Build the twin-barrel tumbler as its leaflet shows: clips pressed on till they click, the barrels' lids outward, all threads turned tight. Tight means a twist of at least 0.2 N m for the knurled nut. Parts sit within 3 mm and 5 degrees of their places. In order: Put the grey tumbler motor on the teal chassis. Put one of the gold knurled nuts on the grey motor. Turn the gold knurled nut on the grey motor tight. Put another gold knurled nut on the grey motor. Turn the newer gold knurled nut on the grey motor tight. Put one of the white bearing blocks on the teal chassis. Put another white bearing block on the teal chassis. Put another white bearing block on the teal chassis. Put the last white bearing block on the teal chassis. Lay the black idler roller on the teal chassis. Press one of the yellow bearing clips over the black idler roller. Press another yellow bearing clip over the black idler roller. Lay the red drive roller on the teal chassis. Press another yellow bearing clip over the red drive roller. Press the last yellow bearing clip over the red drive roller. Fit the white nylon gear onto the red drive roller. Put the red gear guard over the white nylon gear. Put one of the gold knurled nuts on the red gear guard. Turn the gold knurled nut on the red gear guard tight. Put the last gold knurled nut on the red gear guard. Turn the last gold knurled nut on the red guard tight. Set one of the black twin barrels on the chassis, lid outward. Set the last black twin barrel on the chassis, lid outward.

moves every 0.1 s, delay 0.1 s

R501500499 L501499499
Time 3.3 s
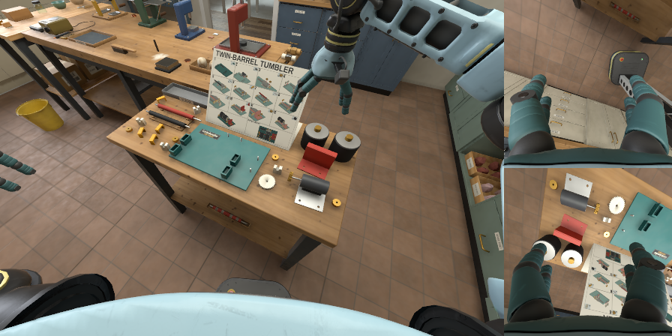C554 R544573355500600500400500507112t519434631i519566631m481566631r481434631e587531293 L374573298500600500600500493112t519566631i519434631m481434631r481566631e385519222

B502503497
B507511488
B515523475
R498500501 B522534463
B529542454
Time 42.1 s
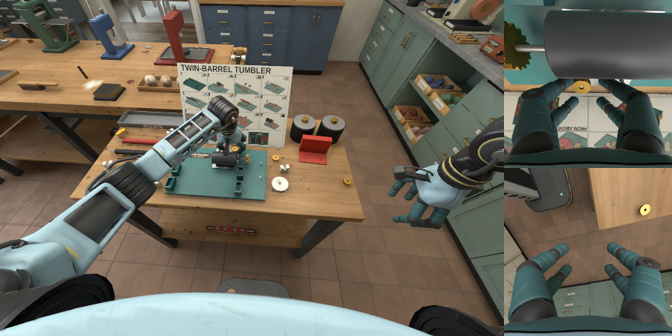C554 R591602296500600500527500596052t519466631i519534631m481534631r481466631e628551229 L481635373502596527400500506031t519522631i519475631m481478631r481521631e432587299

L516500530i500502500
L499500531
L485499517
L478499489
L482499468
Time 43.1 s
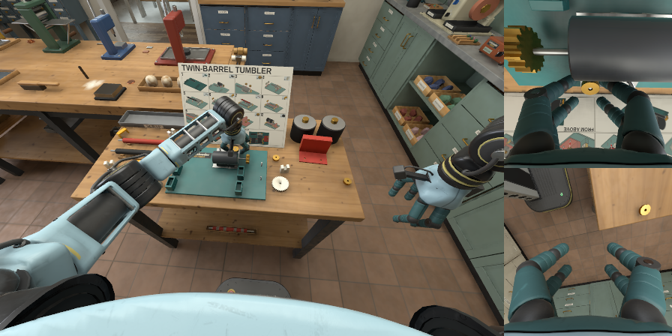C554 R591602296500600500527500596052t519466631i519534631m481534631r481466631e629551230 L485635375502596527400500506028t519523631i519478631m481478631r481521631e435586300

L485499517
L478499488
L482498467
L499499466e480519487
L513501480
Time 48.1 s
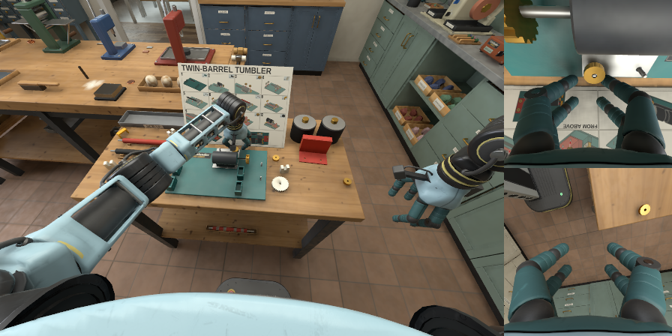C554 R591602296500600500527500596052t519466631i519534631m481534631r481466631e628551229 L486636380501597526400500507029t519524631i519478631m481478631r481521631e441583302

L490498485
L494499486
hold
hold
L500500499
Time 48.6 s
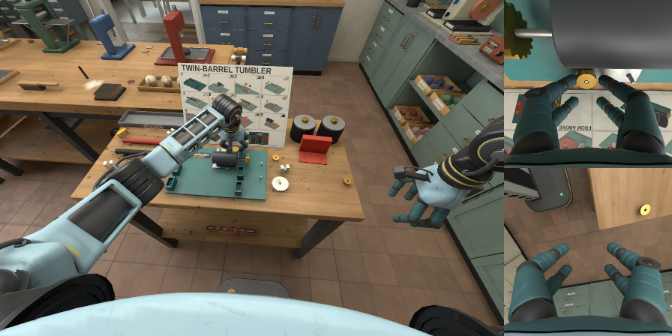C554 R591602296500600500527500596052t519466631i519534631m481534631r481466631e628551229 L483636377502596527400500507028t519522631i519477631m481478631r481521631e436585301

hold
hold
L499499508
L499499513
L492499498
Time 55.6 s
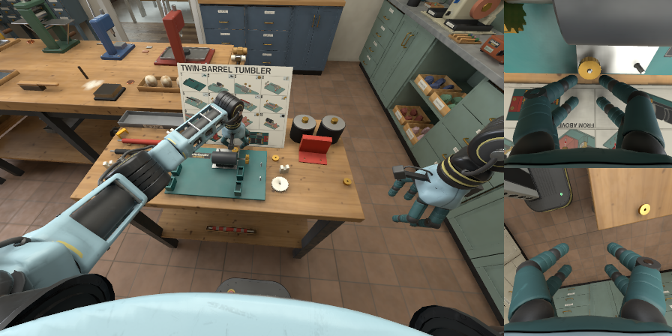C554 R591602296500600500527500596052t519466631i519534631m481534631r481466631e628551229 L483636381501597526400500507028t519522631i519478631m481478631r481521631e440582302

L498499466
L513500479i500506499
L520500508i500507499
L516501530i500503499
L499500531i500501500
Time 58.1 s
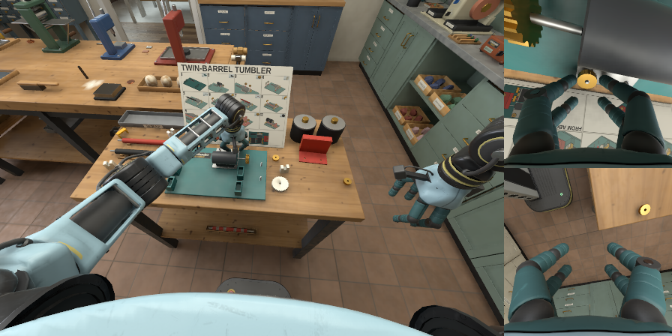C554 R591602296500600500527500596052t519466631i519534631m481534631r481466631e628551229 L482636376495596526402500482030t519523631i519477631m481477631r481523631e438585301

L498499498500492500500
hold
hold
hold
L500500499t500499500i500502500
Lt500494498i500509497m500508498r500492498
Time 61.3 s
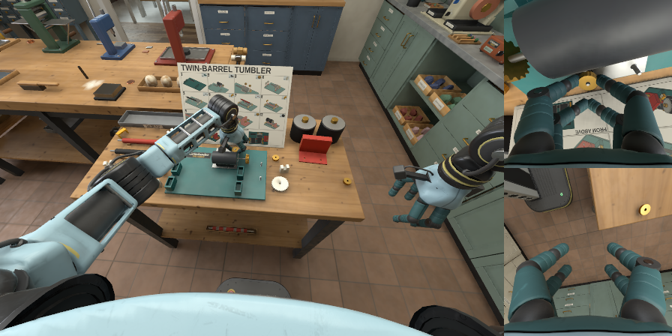C554 R591602296500600500527500596052t519466631i519534631m481534631r481466631e628551229 L485636376510597524408500538018t520517629i519483630m481495625r481505625e434585301

Li502541471
Li502540472
Li502540471
Li502540471
Li502540471
Li502540472
Lt500487495i501523489m500513492r500487492
Lt500499500i500499500m500499500r500499500
Lt500502500i500498500m500498500r500502500
Lt500503500i500498500m500497500r500503500
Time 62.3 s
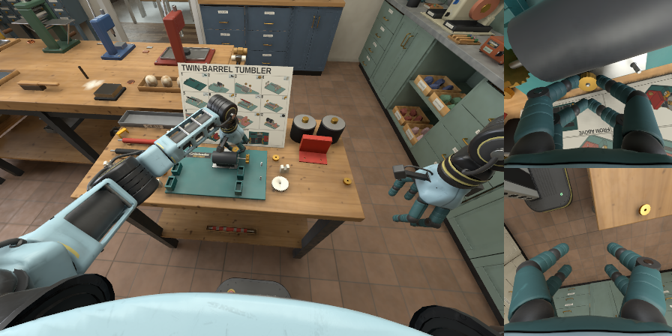C554 R591602296500600500527500596052t519466631i519534631m481534631r481466631e628551230 L485636376511597523409500543019t519517629i519482630m481494626r481506625e434585301

hold
hold
L499496499
L498491499
L498483499
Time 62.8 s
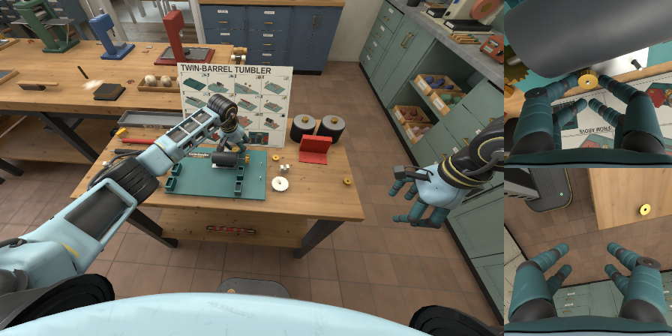C554 R591602296500600500527500596052t519466631i519534631m481534631r481466631e628551229 L485636376511597524410500543025t519521629i519479630m481491626r481508625e434584301

L499475499t499500500
L499473499t499498500i500500499m500495502r500505502
L500475499t499500501i500498500m500490504r500510504
L499482499t500502501m500489504r500511504
Lt500503501i500498501m500490503r500510503
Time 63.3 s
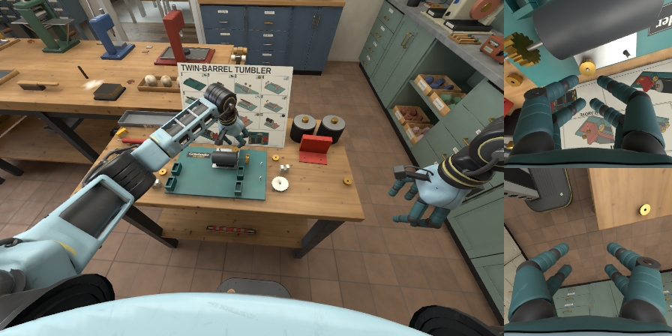C554 R591602296500600500527500596052t519466631i519534631m481534631r481466631e628551229 L485627376511596524410500543024t519520629i519479630m481488627r481512627e432582302

Lt500503501i500498501m500493502r500507502
hold
Lr500503501
hold
L499499498
L499494496
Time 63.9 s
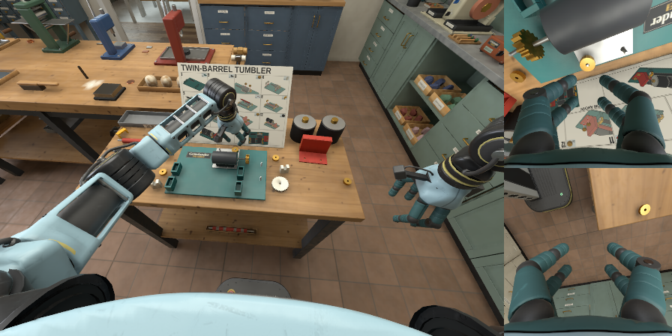C554 R591602296500600500527500596052t519466631i519534631m481534631r481466631e628551229 L485625376511596524410500543030t519523631i519477631m481477631r481523631e432581302

L499488493
L498480487
L497473481
L497470475e488501497
L497470473
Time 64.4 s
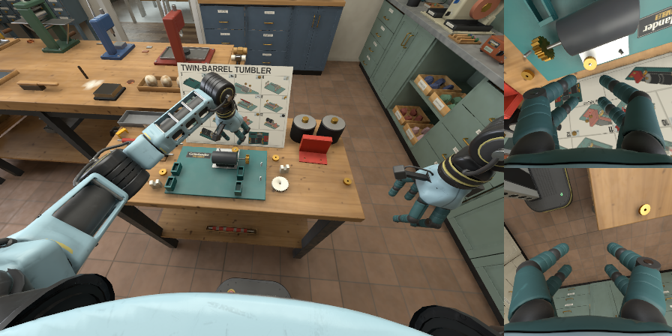C554 R591602296500600500527500596052t519466631i519534631m481534631r481466631e628551229 L485618372511596524410500543030t519523631i519477631m481477631r481523631e429581302

L497476476
L497483481
L498491488
hold
hold
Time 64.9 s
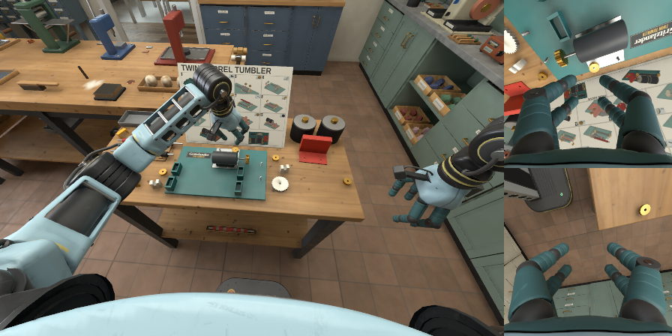C554 R591602296500600500527500596052t519466631i519534631m481534631r481466631e628551229 L484610364511596524410500543030t519523631i519477631m481477631r481523631e425581301

hold
hold
B507494500
B518483500
B529472500
B536466500
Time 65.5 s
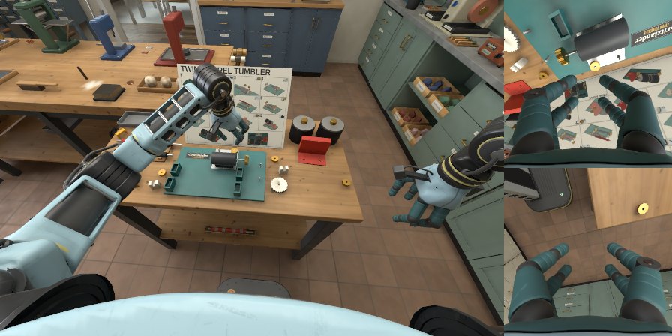C554 R592601297501600501527499596052t519466631i519534631m481534631r481466631e631551232 L485609365512596524410500543030t519523631i519477631m481477631r481523631e427581303

B538465500
B535468500
B526476500
L494497494 B514487500
hold
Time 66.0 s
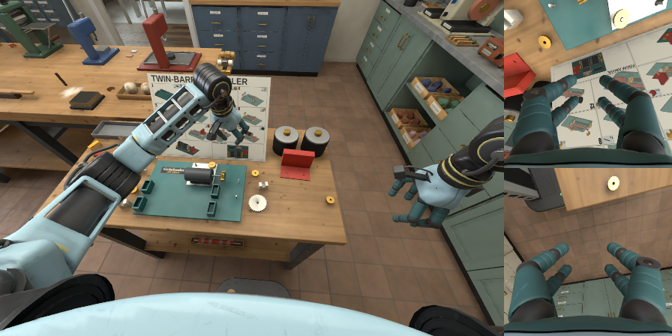C555 R590602295499600500527501596052t519466631i519534631m481534631r481466631e626550227 L483610363511597523410500543030t519523631i519477631m481477631r481523631e423581299

hold
hold
hold
hold
hold
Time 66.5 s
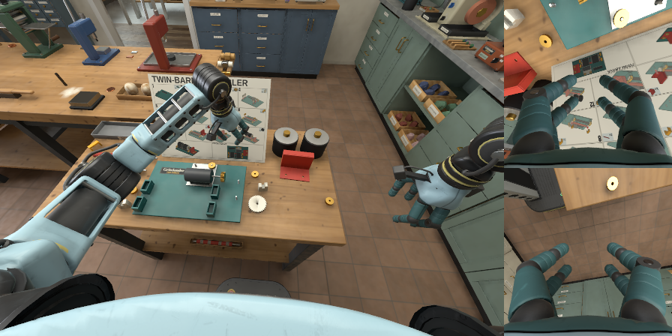C554 R591602296500600500527500596052t519466631i519534631m481534631r481466631e629551230 L484610364511596524410500543030t519523631i519477631m481477631r481523631e426581301

hold
hold
hold
hold
hold
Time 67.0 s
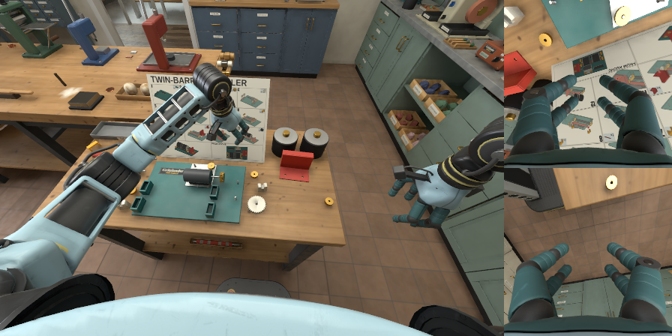C554 R591602296500600500527500596052t519466631i519534631m481534631r481466631e629551229 L484610364511596524410500543030t519523631i519477631m481477631r481523631e425581301

L503499496500507500500
L507499492499515501500t500501500i500499500m500498500r500501500
L514502486498525501500
L521507481498532501500
L527513478498537501500i500499500
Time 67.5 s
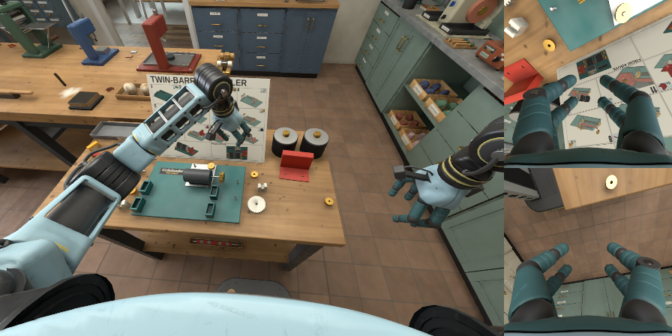C554 R591602296500600500527500596052t519466631i519534631m481534631r481466631e628551229 L486610362513597521416500555032t519524631i519476631m481476631r481524631e425581301

L530517476499539500500t500501500i500499500r500501500
L530519475500540499500
L529520475500539498500i500499500m500499500r500501500
L527525476500538498500
L524528479501535497500
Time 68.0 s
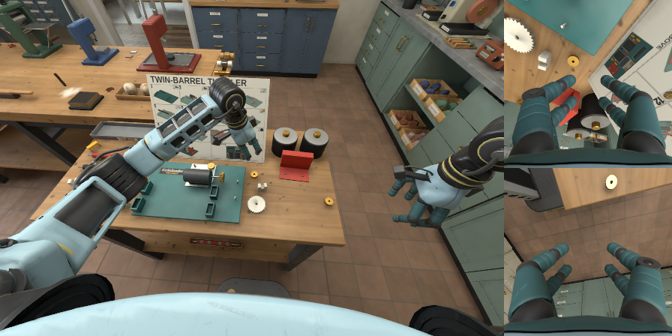C554 R591602296500600500527500596052t519466631i519534631m481534631r481466631e628551229 L499617352522597510458500591034t519525631i519475631m481475631r481525631e428583301

L517529485501526497500
L509525491501515498500
L503516495
hold
hold
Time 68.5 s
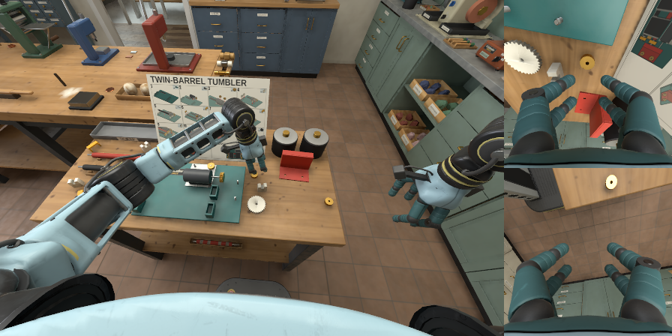C554 R591602296500600500527500596052t519466631i519534631m481534631r481466631e628551229 L506628346526596502492500600034t519525631i519475631m481475631r481525631e431586299

L499500499500500500500
hold
hold
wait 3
L499506499
L500514499
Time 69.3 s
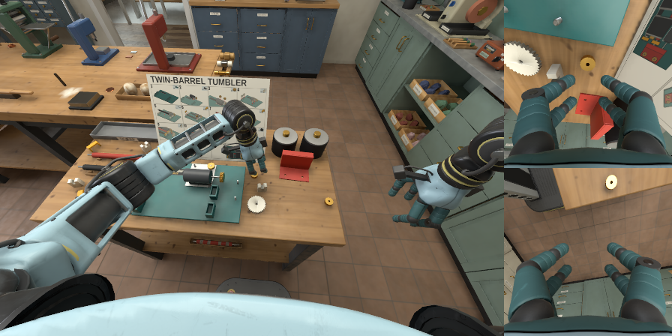C554 R591602296500600500527500596052t519466631i519534631m481534631r481466631e628551229 L506629346526596502492500600034t519525631i519475631m481475631r481525631e431586299

L500522498
L500525498
L499524499
L498521499
L498514499
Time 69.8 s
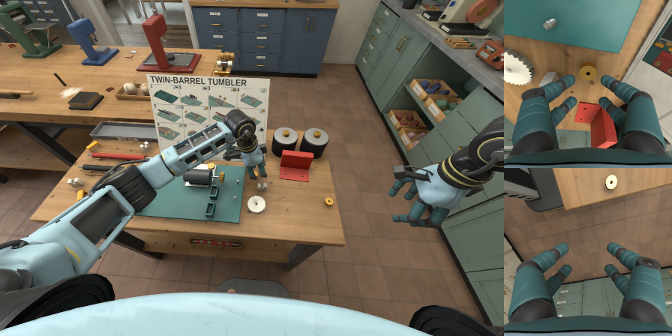C554 R591602296500600500527500596052t519466631i519534631m481534631r481466631e628551229 L507637346526596502492500600034t519525631i519475631m481475631r481525631e432589298

hold
L499501499
hold
Lt500496500i500505500m500504500r500496500
hold
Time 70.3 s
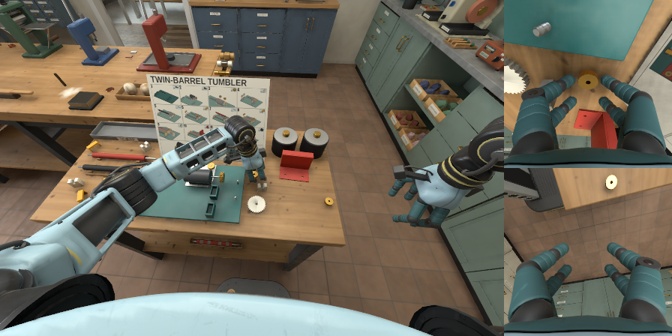C554 R591602296500600500527500596052t519466631i519534631m481534631r481466631e628551229 L506640346526596502492500600034t519525631i519475631m481475631r481525631e432590297

Lt500496500i500505500
Lt500496500i500505500m500504500r500496500
Lt500496500i500505500m500504500r500496500
Lt500496500i500505500
Lt500501500i500499500m500504500r500496500
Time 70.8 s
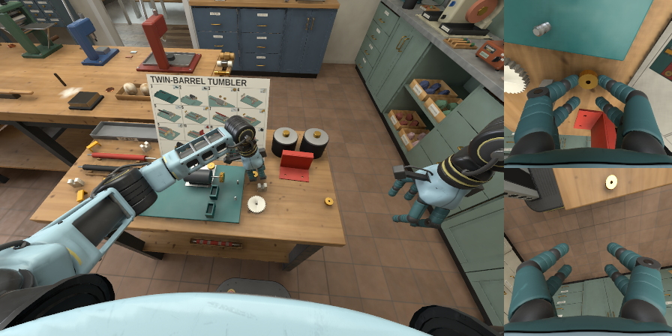C554 R591602296500600500527500596052t519466631i519534631m481534631r481466631e628551229 L506640346526596502492500600022t519519631i519481631m481481631r481519631e432590297

Lm500504501r500496501
hold
Li500500499m500504500r500496500
Li500501500m500505500r500495500
Lm500506500r500494500
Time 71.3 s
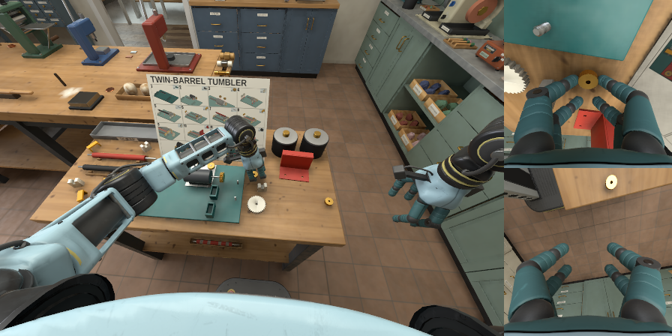C554 R591602296500600500527500596052t519466631i519534631m481534631r481466631e628551229 L506640346526596502492500600025t519521631i519480631m481486631r481514631e432590297

Lm500505500r500495500
Lm500505500r500495500
Lm500505500r500495500
Li500502500m500501500r500499500
Lt500496499i500508498m500505497r500495497
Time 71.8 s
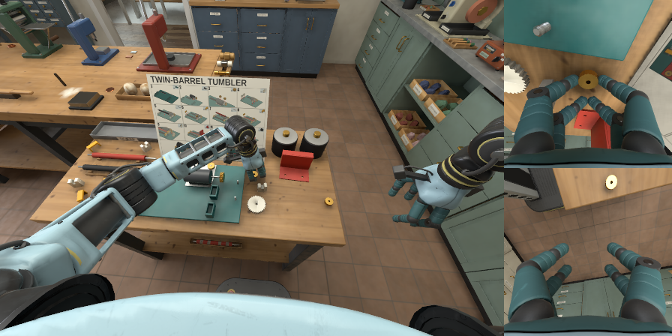C554 R591602296500600500527500596052t519466631i519534631m481534631r481466631e628551229 L506640346526596502492500600024t519521631i519480631m481493631r481507631e432590297

Lt500492498i500513496m500510495r500490495
L499498499t500490497i500514495m500513494r500487494
L499492499
L499484499i500513495
L499472499
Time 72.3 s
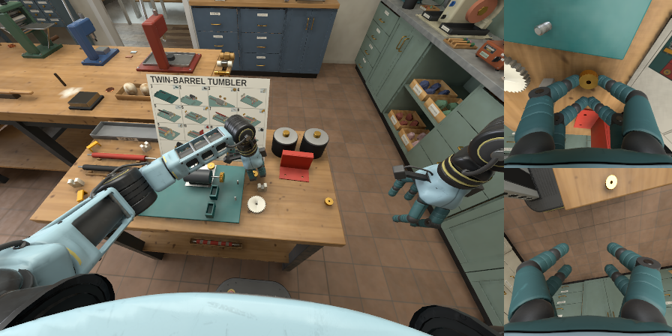C554 R591602296500600500527500596052t519466631i519534631m481534631r481466631e628551229 L506639346526596502492500600020t519519631i519483631m481494630r481506630e432590297

L499465499
L499465499
L499471499
L499482499
hold
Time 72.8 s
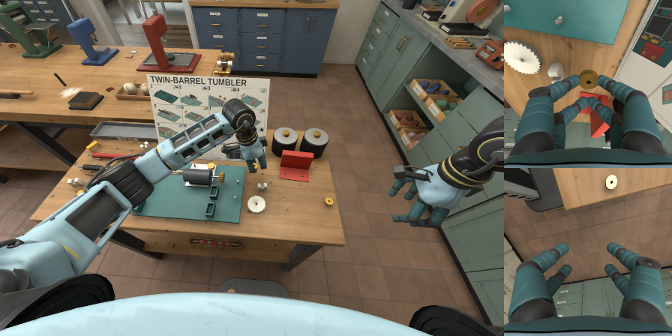C554 R591602296500600500527500596052t519466631i519534631m481534631r481466631e628551229 L506627346526596502492500600020t519519631i519483631m481494630r481505630e431586299

hold
hold
hold
L494494500500496500500
L488487501499490501500e496500499
L476479504499481502500
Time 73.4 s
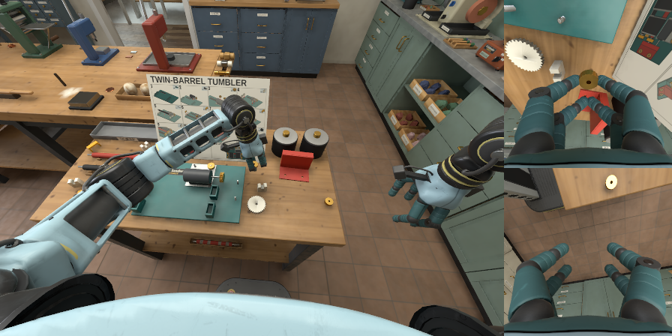C554 R591602296500600500527500596052t519466631i519534631m481534631r481466631e628551229 L506625346526596503490500599020t519519631i519483631m481494630r481505630e431585300

L465475506498473503500
L453477509498467503500
L445481512498463503500
L439487513499462502500
L437492514500461502500
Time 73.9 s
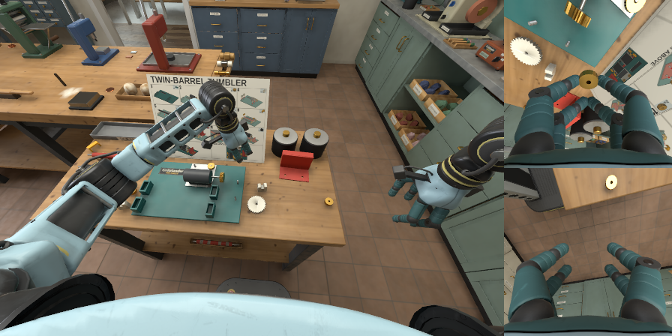C554 R591602296500600500527500596052t519466631i519534631m481534631r481466631e628551229 L489616350520597510450501586020t519519631i519483631m481494630r481505630e422584298

L437495513500461501500
L438497512501461501500
L439498512502461500500
L441500512502462500500
L444505512503463499500
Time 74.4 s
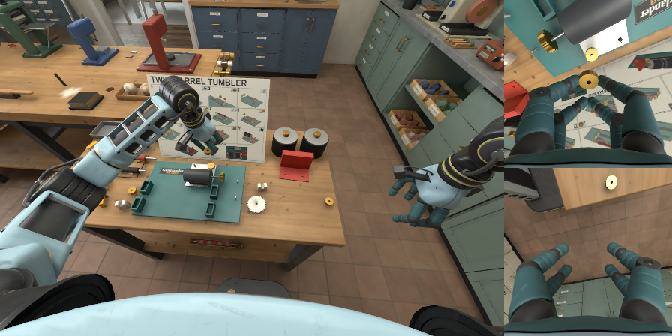C554 R591602296500600500527500596052t519466631i519534631m481534631r481466631e628551229 L463614356511597520411500546020t519519631i519483631m481494630r481505630e408583292

L450511510503466499500
L464517507503474499500
L479518503502484499500
L491513501501493500500
hold
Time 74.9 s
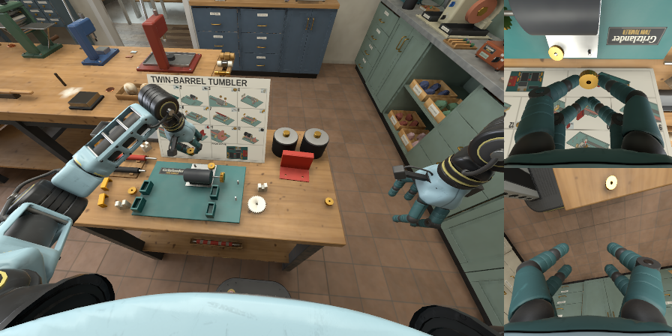C554 R591602296500600500527500596052t519466631i519534631m481534631r481466631e629551229 L447620360503596526400501508020t519519631i519483631m481494630r481505630e401584285

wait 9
L500500499
hold
hold
L500508497
L500516495
